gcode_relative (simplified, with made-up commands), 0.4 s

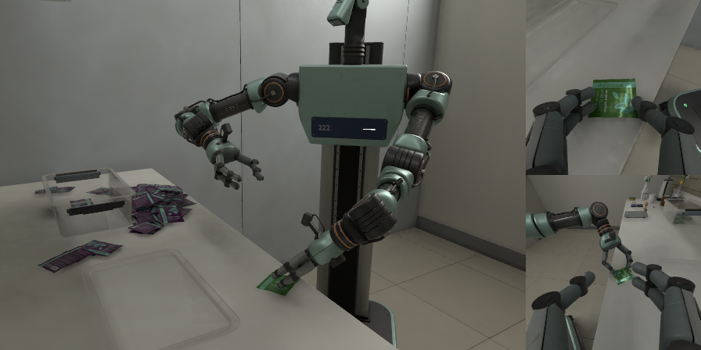R 492 -219 207, 52 74 -42, 82 -57 0, 52, tips 0 -35 146, 12 34 146, -12 34 146. L 613 -90 29, -9 -73 -68, -96 25 -13, 51, tips 0 35 146, 12 -33 147, -12 -33 147. Camera 1432 64 477, -94 -24 -26, -25 97 0

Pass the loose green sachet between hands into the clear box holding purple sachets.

T1 G91 G1 X0.0 Y0.0 Z0.0 A0.0 B0.0 C0.0 S52.4
T2 G91 G1 X0.2 Y-2.4 Z-7.0 A0.0 B0.0 C0.0 S51.4
